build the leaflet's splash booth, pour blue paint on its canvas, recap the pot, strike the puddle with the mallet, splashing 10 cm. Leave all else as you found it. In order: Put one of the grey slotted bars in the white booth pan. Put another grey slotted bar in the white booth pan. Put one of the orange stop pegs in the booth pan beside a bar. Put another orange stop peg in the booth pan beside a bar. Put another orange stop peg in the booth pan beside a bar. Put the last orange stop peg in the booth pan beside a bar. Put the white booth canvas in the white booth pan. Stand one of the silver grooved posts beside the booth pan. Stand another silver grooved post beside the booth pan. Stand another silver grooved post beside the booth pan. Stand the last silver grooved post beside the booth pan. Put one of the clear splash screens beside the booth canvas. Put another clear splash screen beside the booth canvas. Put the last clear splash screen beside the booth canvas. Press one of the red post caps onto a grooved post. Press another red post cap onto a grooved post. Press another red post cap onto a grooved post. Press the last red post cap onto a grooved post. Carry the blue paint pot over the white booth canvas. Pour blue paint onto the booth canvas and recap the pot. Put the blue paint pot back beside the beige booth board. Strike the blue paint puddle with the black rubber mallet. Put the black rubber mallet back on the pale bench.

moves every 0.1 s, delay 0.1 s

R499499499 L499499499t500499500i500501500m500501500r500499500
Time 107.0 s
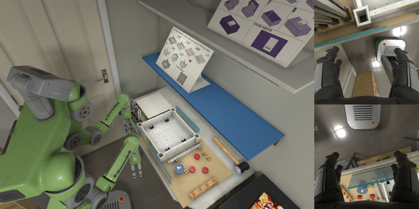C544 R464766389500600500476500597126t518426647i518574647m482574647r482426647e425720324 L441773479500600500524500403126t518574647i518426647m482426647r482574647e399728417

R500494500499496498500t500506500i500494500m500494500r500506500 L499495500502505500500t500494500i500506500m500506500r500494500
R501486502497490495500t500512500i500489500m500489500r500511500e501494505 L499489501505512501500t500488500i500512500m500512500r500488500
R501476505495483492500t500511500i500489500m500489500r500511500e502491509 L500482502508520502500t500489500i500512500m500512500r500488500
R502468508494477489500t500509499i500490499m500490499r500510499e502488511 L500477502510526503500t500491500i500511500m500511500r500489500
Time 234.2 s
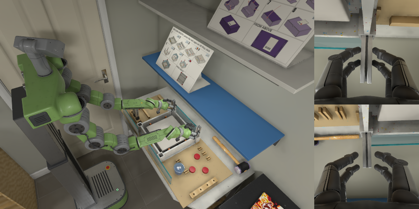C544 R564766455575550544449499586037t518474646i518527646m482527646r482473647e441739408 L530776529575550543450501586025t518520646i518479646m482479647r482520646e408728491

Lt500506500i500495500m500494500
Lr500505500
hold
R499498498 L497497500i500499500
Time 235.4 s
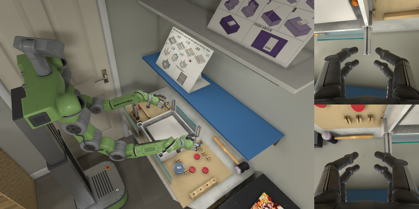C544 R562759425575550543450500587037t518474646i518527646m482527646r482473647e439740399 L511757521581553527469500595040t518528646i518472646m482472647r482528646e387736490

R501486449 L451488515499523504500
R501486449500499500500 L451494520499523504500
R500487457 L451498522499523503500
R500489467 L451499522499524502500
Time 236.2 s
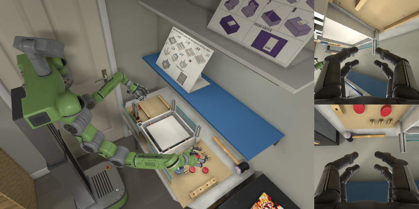C544 R563751396574550544449500586037t518473646i518527646m482527646r482473647e443736387 L470753534576558470535501593040t518528646i518472646m482472647r482528646e368738500

L448505512498525498500
L450510508498526498500
L461521500498526498500
L474531493499526498500
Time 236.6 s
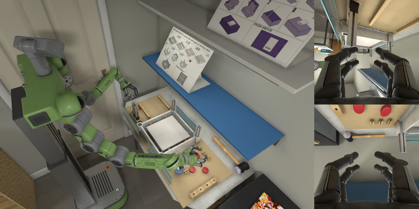C544 R563751397574550544449500586037t518473646i518527646m482527646r482473647e443736387 L449756537563554444566500575040t518528646i518472646m482472647r482528646e366735508

L487533489499522499500
L495527489499516500500
L498515492500509501500
L499505497
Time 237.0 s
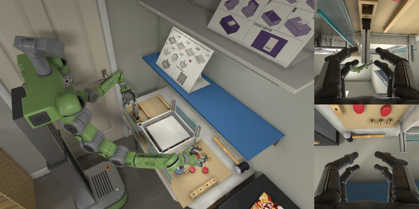C544 R563751397574550544449500586037t518473646i518527646m482527646r482473647e443736387 L444768532545552428585500553040t518528646i518472646m482472647r482528646e370733514

hold
hold
R499499500
hold
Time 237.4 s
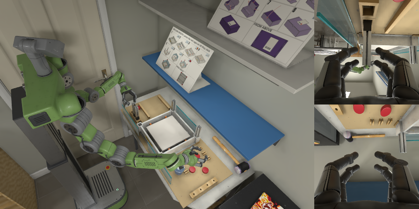C544 R563751397574550544449500586037t518473646i518527646m482527646r482473647e443736387 L443769532544553428585500552040t518528646i518472646m482472647r482528646e371733515

L499500500
L499500499
L499500499
Le502505502
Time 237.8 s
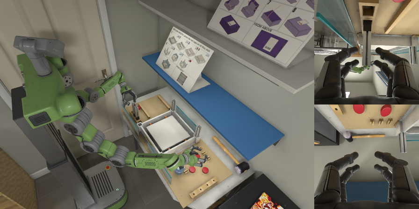C544 R563751397574550544449500586037t518473646i518527646m482527646r482473647e443736387 L444769532544553428585501553040t518528646i518472646m482472647r482528646e371733514

hold
hold
L502503495
L505507489
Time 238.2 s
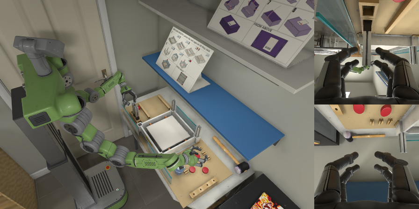C544 R563751397574550544449500586037t518473646i518527646m482527646r482473647e443736387 L444769532544553428585500553040t518528646i518472646m482472647r482528646e371734514

L507509486500499499500
L508508486
L507509486
L506507488500499500500
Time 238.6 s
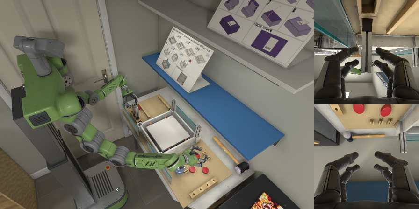C544 R563751397574550544449500586037t518473646i518527646m482527646r482473647e443736387 L447773526545553428585500553040t518528646i518472646m482472647r482528646e371737511

L503504493
hold
hold
Lt500498500i500502500m500503500r500498500
Lt500496500i500504500m500505500r500495500
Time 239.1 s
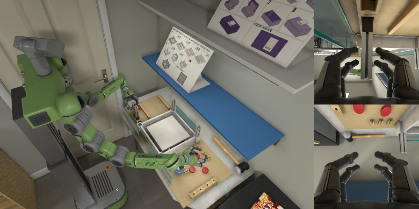C544 R563751397574550544449500586037t518473646i518527646m482527646r482473647e443736387 L449775524546553428584500554040t518528646i518472646m482472647r482528646e371738509

Lt500496500m500505500
Lt500496500i500504500m500505500r500495500
Lt500496500i500504500m500505500r500495500
Lt500496500i500504500m500505500r500495500
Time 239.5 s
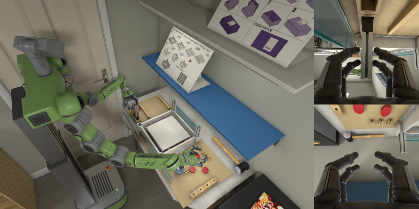C544 R563751397574550544449500586037t518473646i518527646m482527646r482473647e443736387 L449775524546553428584500554031t518523646i518476646m482478647r482523646e371738509

Lt500496500i500504500m500505500r500495500
Lt500496500i500504500m500501500r500495500
Lt500501500i500504500r500501500
Lt500498499i500503499m500506498r500495498
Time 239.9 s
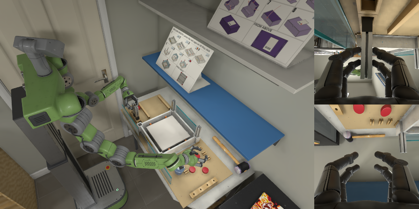C544 R563751397574550544449500586037t518473646i518527646m482527646r482473647e443736387 L449775524546553428584500554024t518519647i518480646m482480647r482519647e371738509

Lt500491497i500513496m500517494r500485495
Lt500483493i500521491m500525489r500475489
Lt500481493i500524489m500527488r500473488
Lt500483493i500524489
Lm500527488
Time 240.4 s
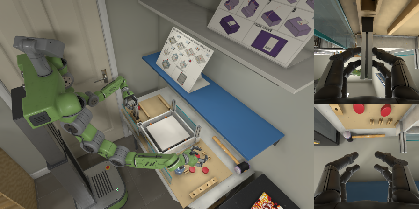C544 R563751397574550544449500586037t518473646i518527646m482527646r482473647e443736387 L449775524546553428584500554020t518518646i518482646m482482646r482518646e371738509

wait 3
L499487500
L499472500
L499462500
L499457499500500500500
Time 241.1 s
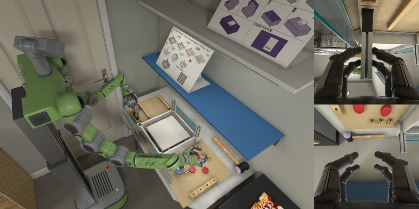C544 R563751397574550544449500586037t518473646i518527646m482527646r482473647e443736387 L449768524546553429584500554020t518518646i518482646m482482646r482518646e371737509

L499454499500499501500
L500453500499499501500
L501452500499499501500
L502453499499499502500
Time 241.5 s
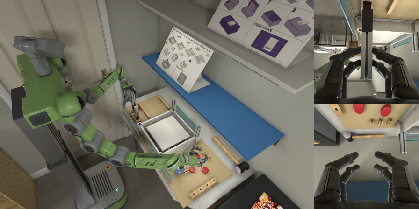C544 R563751397574550544449500586037t518473646i518527646m482527646r482473647e443736387 L449748523547553429583501556020t518518646i518482646m482482646r482518646e371731509

L503453498499498502500
L506455495498496502500e507483504
L516465484497493503500
L525478472497492503500
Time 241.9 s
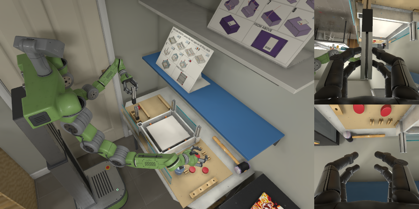C544 R563751397574550544449500586037t518473646i518527646m482527646r482473647e443736387 L452729522549554431580505560020t518518646i518482646m482482646r482518646e373722511

L525491461498495500500
L522500454499499496500
L519505451499502494500
L517506450500503494500
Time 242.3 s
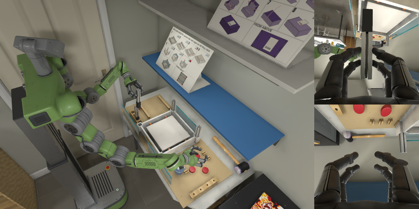C544 R563751397574550544449500586037t518473646i518527646m482527646r482473647e443736387 L463726504552552432577506564020t518518646i518482646m482482646r482518646e375726505

L516507450500504496500
L517507450501505497500
L518508451501505498500
L518509452501504499500
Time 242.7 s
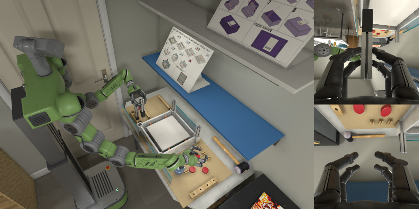C544 R563751397574550544449500586037t518473646i518527646m482527646r482473647e443736387 L471729483550550430581501559020t518518646i518482646m482482646r482518646e376730497

L519512452501503499500
L519514453501503499500
L520516454
L521518455501501500500
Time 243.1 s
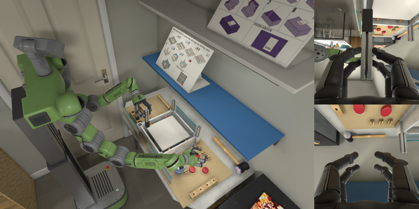C544 R563751397574550544449500586037t518473646i518527646m482527646r482473647e443736387 L480734462547551428584500554020t518518646i518482646m482482646r482518646e381732492

L521519456501501500500
L522520457501501500500
L522521457501501500500
L522522457
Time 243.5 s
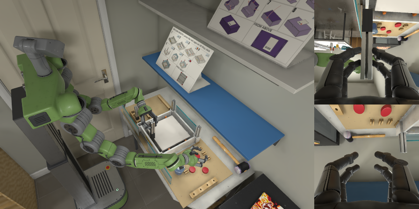C544 R563751397574550544449500586037t518473646i518527646m482527646r482473647e443736387 L490743443545552427585501553020t518518646i518482646m482482646r482518646e387733486

L522522458
L521522460500501499500
L517520467
L511517477501500500500
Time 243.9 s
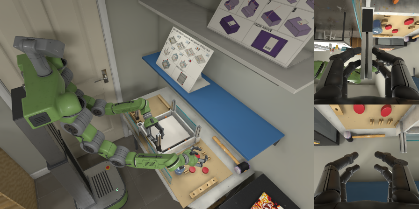C544 R563751397574550544449500586037t518473646i518527646m482527646r482473647e443736387 L500752425543552426586501551020t518518646i518482646m482482646r482518646e395731479

L505510489
hold
hold
hold
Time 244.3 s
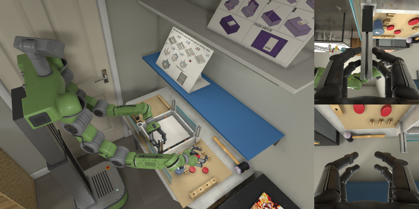C544 R563751397574550544449500586037t518473646i518527646m482527646r482473647e443736387 L502756421543553427586501551020t518518646i518482646m482482646r482518646e399730476

hold
hold
L500504499500500499500
L500508499
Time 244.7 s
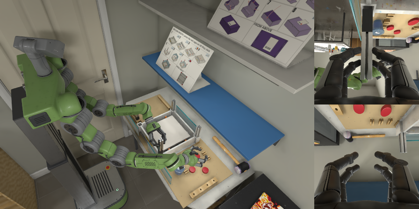C544 R563751397574550544449500586037t518473646i518527646m482527646r482473647e443736387 L503756421543553427586500551020t518518646i518482646m482482646r482518646e399730476

L499509500
L499507500
hold
hold
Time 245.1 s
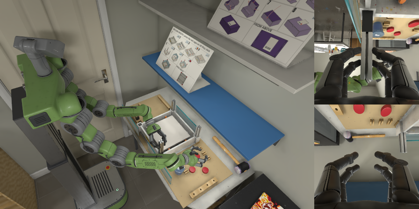C544 R563751397574550544449500586037t518473646i518527646m482527646r482473647e443736387 L503760420543553427586500551020t518518646i518482646m482482646r482518646e399731476

hold
L499499501
L499501501
L498510501
L498520501
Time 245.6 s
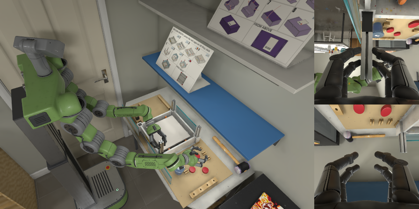C544 R563751397574550544449500586037t518473646i518527646m482527646r482473647e443736387 L503761420544553427586500551020t518518646i518482646m482482646r482518646e399731476

L498525501
L498525501
L498519501
L498513501
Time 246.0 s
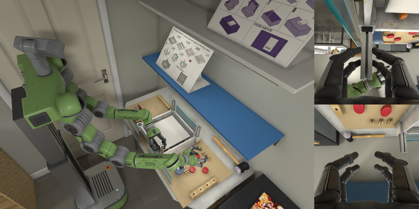C544 R563751397574550544449500586037t518473646i518527646m482527646r482473647e443736387 L503771420543552427586500551020t518518646i518482646m482482646r482518646e399733476

L498506501
hold
hold
Lt500491497i500513495m500514495r500487495
Lt500499500i500501500m500501500r500499500
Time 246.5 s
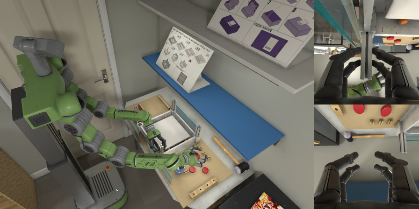C544 R563751397574550544449500586037t518473646i518527646m482527646r482473647e443736387 L503773420544552427586500551021t518518646i518481646m482481647r482518646e399733476

Lt500501500i500499500m500499500r500501500
Lt500502500i500499500m500499500r500501500
Lt500502500i500499500m500499500r500502500
Lt500502500i500498500m500498500r500502500
Lt500506500i500493500m500493500r500507500
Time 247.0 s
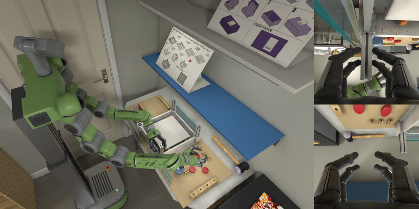C544 R563751397574550544449500586037t518473646i518527646m482527646r482473647e443736387 L503774421544553427586500551026t518521646i518479646m482479647r482520647e399733476

Li500494500
Li500496500m500496500
hold
L496494504
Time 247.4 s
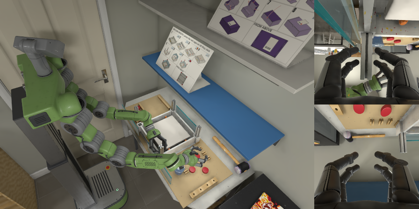C544 R563751397574550544449500586037t518473646i518527646m482527646r482473647e443736387 L503774421544553427586500551037t518526646i518473646m482473647r482527647e399733476

L492485511
L488476519t500502500i500499500m500499499r500501500
L485471524
L482468529500500500500m500499500
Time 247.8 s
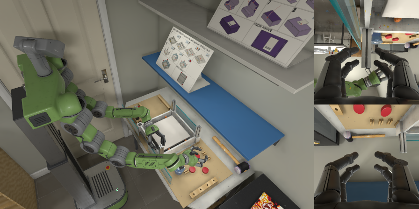C544 R563751397574550544449500586037t518473646i518527646m482527646r482473647e443736387 L500767426544553427586500552038t518527646i518473646m482473647r482527647e395734478

L479467533i500499500
L477469536500500500500
L476473539501499500500
L475479542501499500500
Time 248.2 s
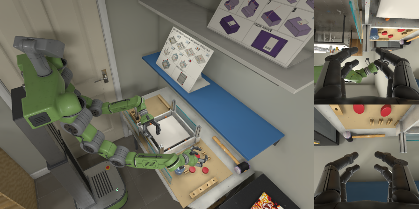C544 R563751397574550544449500586037t518473646i518527646m482527646r482473647e443736387 L491754441545553428585499553040t518528646i518472646m482472647r482528647e388736483

L474484544500499500500
L473490545500499500500
L473496546
L474501547500500500500
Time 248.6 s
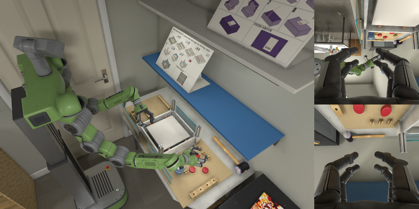C544 R563751397574550544449500586037t518473646i518527646m482527646r482473647e443736387 L480748459547553430584498555040t518528646i518472646m482472647r482528647e379737488

L475503548
L475503548
L476503548
L476504548499501501500
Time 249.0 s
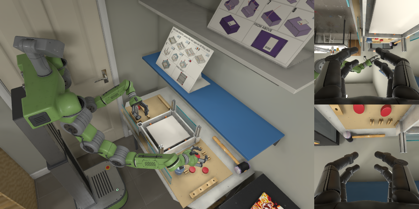C544 R563751397574550544449500586037t518473646i518527646m482527646r482473647e443736387 L470749480547553430583498555040t518528646i518472646m482472647r482528647e373738493

L476504549
L476503549499501501500
L476503549
L477504549499502500500
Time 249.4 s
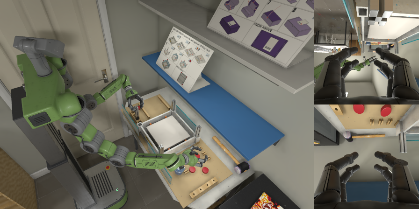C544 R563751397574550544449500586037t518473646i518527646m482527646r482473647e443736387 L460751500546553429584500554040t518528646i518472646m482472647r482528647e371737499

L477506548
L480516542500502501500
L484530533500502501500
L489537520501502500500
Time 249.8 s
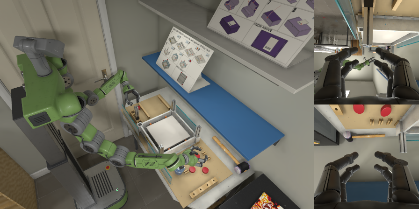C544 R563751397574550544449500586037t518473646i518527646m482527646r482473647e443736387 L452756519544552427585501552040t518528646i518472646m482472647r482528647e372734507

L494535508
L498525500
L499511499
hold
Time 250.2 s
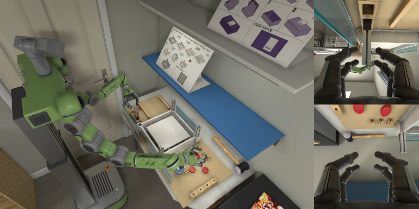C544 R563751397574550544449500586037t518473646i518527646m482527646r482473647e443736387 L450769522543552426586500551040t518528646i518472646m482472647r482528647e372737510

hold
hold
L502503495
L505507489
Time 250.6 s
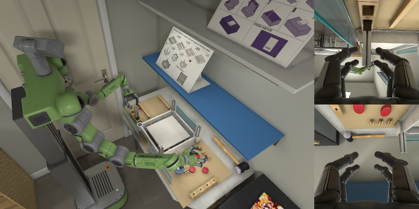C544 R563751397574550544449500586037t518473646i518527646m482527646r482473647e443736387 L450769522543553427586500551040t518528646i518472646m482472647r482528647e372737509

L507508486
L507509486
L506509487501500500500
L505507489
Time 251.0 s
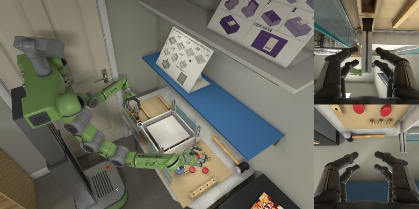C544 R563751397574550544449500586037t518473646i518527646m482527646r482473647e443736387 L453773516543553427586500551040t518528646i518472646m482472647r482528647e372739507

L503504493
hold
hold
Lt500498500i500503500m500503500r500497500
Lt500496500i500505500m500505500r500495500
